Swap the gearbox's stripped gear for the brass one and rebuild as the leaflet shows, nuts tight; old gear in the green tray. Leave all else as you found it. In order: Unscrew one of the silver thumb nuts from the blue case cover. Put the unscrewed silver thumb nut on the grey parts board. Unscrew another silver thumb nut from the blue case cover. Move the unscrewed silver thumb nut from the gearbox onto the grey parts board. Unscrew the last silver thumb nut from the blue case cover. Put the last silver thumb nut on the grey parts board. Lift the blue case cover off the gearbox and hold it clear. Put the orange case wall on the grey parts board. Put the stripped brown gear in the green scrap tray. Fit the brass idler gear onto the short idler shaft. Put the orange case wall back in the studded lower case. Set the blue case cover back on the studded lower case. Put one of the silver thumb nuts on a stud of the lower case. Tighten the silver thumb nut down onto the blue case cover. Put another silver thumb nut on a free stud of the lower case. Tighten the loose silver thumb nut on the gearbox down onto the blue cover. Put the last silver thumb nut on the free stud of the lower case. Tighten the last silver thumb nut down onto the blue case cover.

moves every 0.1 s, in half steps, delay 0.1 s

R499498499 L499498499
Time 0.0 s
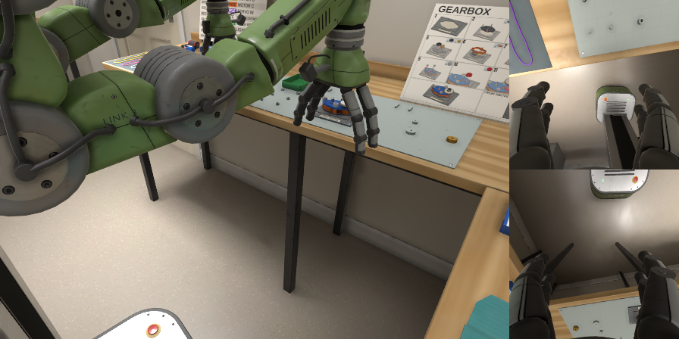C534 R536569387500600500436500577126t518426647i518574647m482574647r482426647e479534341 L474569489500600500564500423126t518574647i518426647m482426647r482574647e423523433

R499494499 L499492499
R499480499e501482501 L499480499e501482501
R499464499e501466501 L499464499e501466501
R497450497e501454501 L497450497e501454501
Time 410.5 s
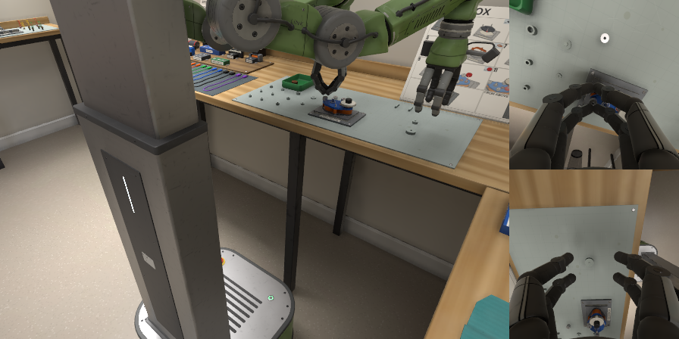C534 R604575432500600500436500423059t518462647i518538646m482538646r482462647e533532406 L551582480500600499594500466000t518505646i518492646m482493646r482506646e476538468

hold
Lr500497499
hold
L497500502500492500500
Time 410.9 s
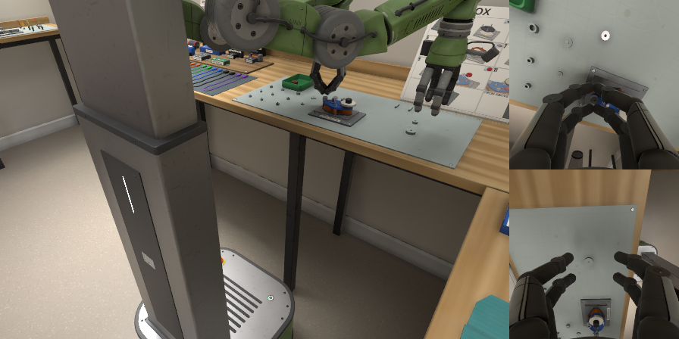C534 R603575432500600500436500423059t518462646i518538646m482538646r482462647e533532406 L550582480500600500594500466000t518505646i518492646m482493646r482506646e476538467

L489500502500450500500
L482498502500406500500
L478498499500386500500e483494499
L480500498500382500500r500496499
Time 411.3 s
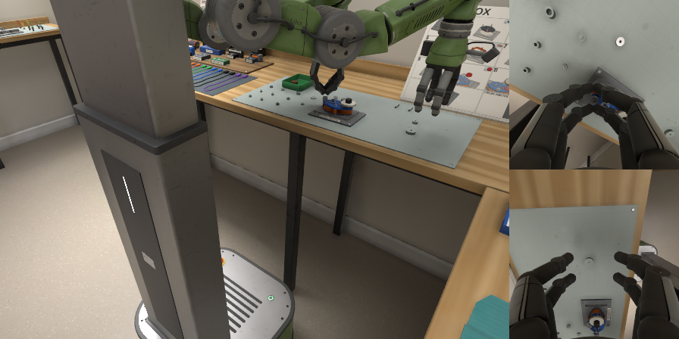C534 R603575432500600500436500423059t518462646i518538646m482538646r482462647e533532406 L549582480500600500600500501000t518505646i518492646m482493646r482506646e474536467

L482500494500380500500
L486500490500380500500
L489500486500380500500m500504499
L491500485500380500500i500504498
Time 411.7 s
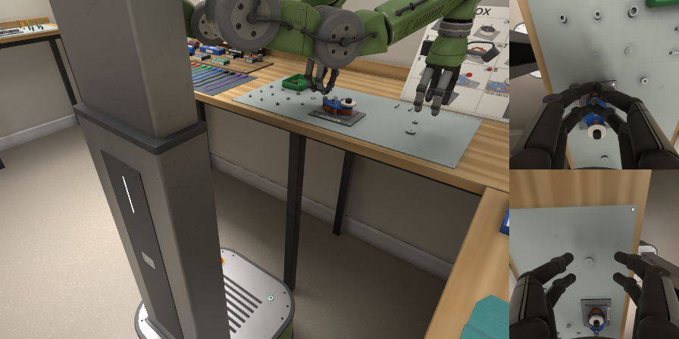C534 R603575432500600500436500423059t518462647i518538646m482538646r482462647e533532406 L546582479500600500563500578000t518505646i518492646m482492646r482505646e471534466

L494498483500380500500
L498498482500380500500
L501498483500380500500
L505500485499380498500
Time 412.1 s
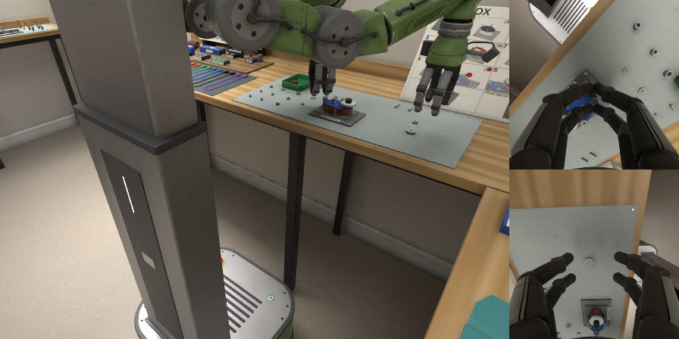C534 R603575432500600500436500423059t518462647i518538646m482538646r482462647e533532406 L545582475500600500468500595000t518505646i518492646m482493646r482506646e469528465

L509500485499382498500e510490496
L512498488500380500500e515496498
L514498492500380500500e516490499
L514502496499388498500
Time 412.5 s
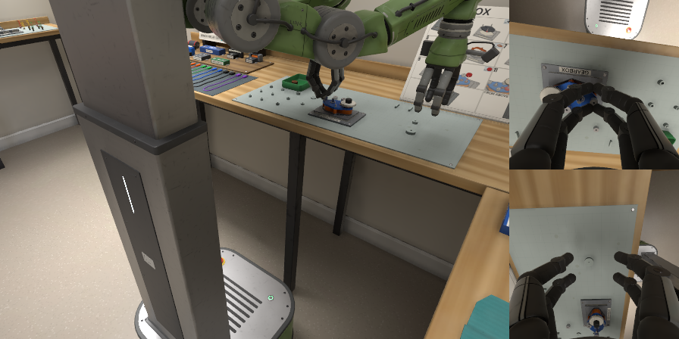C534 R603575432500600500436500423059t518462646i518538646m482538646r482462647e533532406 L547582472500600500406500535000t518505646i518492646m482493646r482506646e472525464

L507516500499430498500
L498528501500482500500
L490522499500544500500
L481518500500594500500m500503499
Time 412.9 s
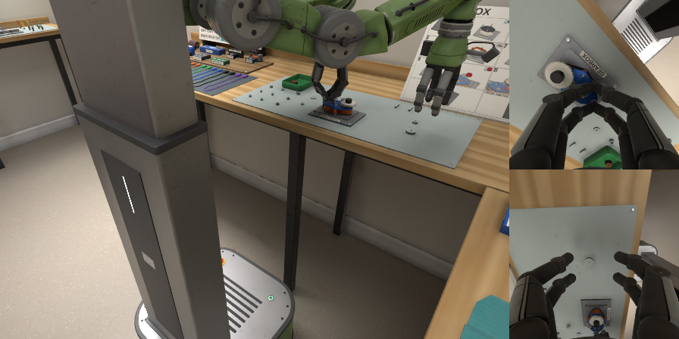C534 R603575432500600500436500423059t518462647i518538646m482538646r482462647e533532406 L549584472500600500400500499000t518505646i518492646m482493646r482506646e472525464

L479518504498618501500r500496499
L479518508499624503500
L481516512499624503500
L483516515499622503500
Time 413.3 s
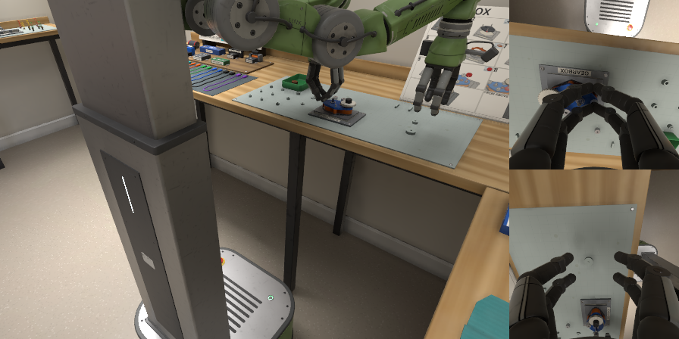C534 R603575432500600500436500423059t518462647i518538646m482538646r482462647e533532406 L546584473501600501425500566000t518505646i518492646m482493645r482506645e470529464

L487516517499624503500
L491516520500624504500i500503499
L495516519500622504500
L500516519500622504500
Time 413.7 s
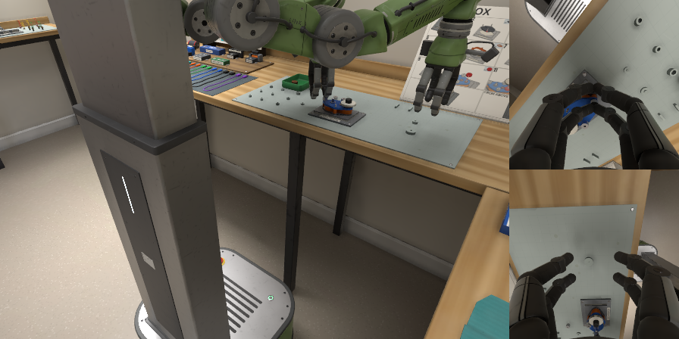C534 R603575432500600500436500423059t518462647i518538646m482538646r482462647e533532406 L545584477502600500515499599000t518505646i518492646m482493645r482506645e469534466

L504516518500624504500
L509516515502622503500
L512516512501622502500
L512516509501622502500
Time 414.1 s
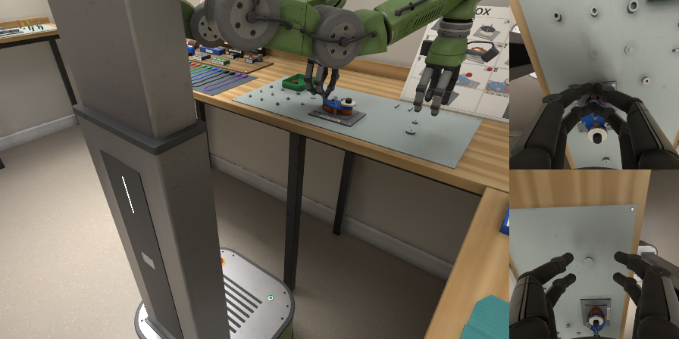C534 R603575432500600500436500423059t518462647i518538646m482538646r482462647e533532406 L547585481501600500586499551000t518505646i518492646m482492645r482505645e472537468

L514516503502622503500
L513512499504614502500
L508498498503572501500
L499484498502522499500
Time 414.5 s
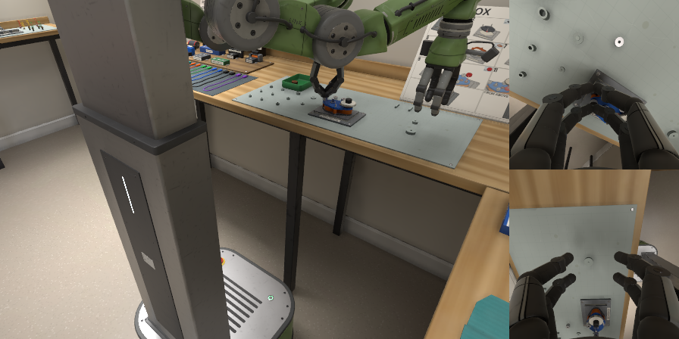C534 R603575432500600500436500423059t518462646i518538646m482538646r482462647e533532406 L550584481500600499596500471000t518505646i518492646m482492645r482505645e477538468

L490482499502458499500m500503499
L481490500502408499500
L477496498500384500500
L478498495500380500500e482492497
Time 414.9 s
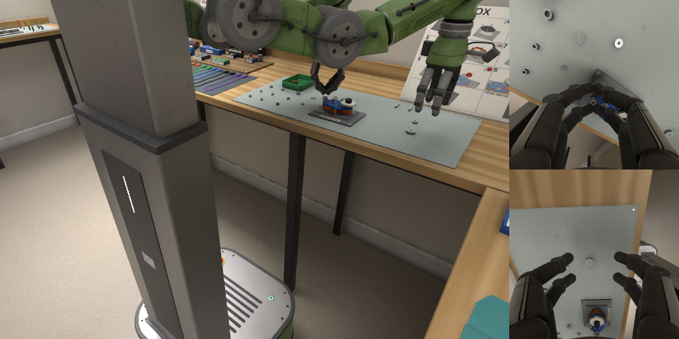C534 R603575432500600500436500423059t518462647i518538646m482538646r482462647e533532406 L549582481500600500599500511000t518505646i518492646m482493646r482506646e473535467

L481500493500380500500
L485500488500380500500
L489500486500380500500
L491498485500380500500
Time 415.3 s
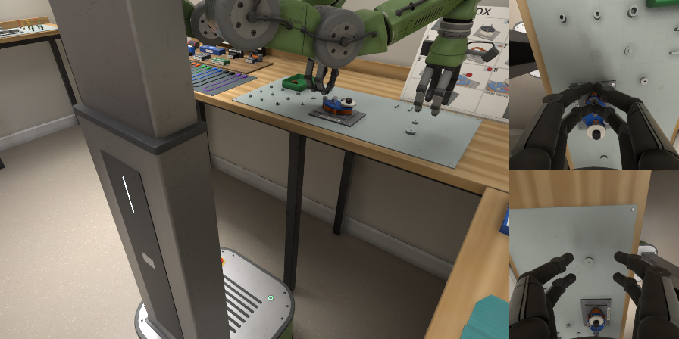C534 R603575432500600500436500423059t518462647i518538646m482538646r482462647e533532406 L546582479500600500563500578000t518505646i518492646m482493646r482506646e470534467

L494498483500380500500
L497500480500380500500
L501500483499380498500e502490496
L505498485499380498500
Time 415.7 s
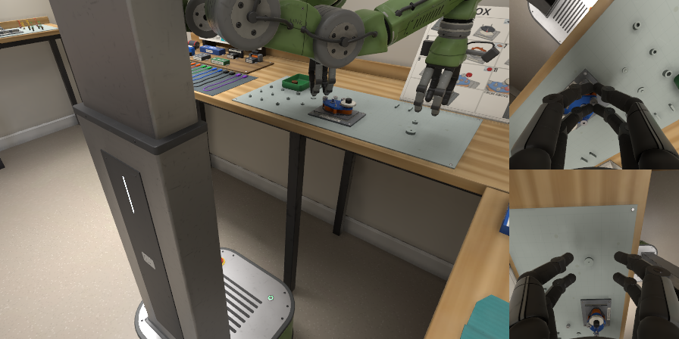C534 R603575432500600500436500423059t518462647i518538646m482538646r482462647e533532406 L545582476500600501479499598000t518505646i518492646m482493646r482506646e469529465

L509498485498382501500
L512498488500380500500e515486498
L514500492500380500500e513494499
L514502496499388498500m500504499
